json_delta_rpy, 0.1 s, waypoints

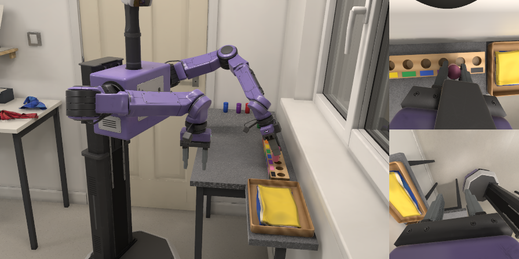R 445 -239 972, 0 0 -100, -94 -33 0, 50. L 623 179 896, 43 7 -90, 13 -99 -1, 29. Base. Camera 909 -1235 1515, -40 85 -36, 90 43 2

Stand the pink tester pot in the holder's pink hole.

{"right": {"position": {"x": 0.5, "y": 0.3, "z": -0.1}, "rotation": {"roll": 0.2, "pitch": -0.5, "yaw": 0.1}}, "left": {"position": {"x": 21.5, "y": -21.1, "z": -11.9}, "rotation": {"roll": -0.4, "pitch": -0.4, "yaw": -1.8}, "grip": 0.27}, "base": {"forward": -0.4, "left": 0.0, "turn_left": 0.0}}
